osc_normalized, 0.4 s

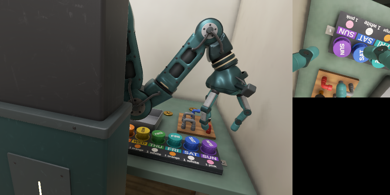R 128 -313 116, 0 1 -100, 19 98 1, 79, tips 0 -48 153, 41 24 152, -42 24 153. Base. Camera -356 -202 317, 93 19 -31, 23 -97 9

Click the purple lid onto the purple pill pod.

done
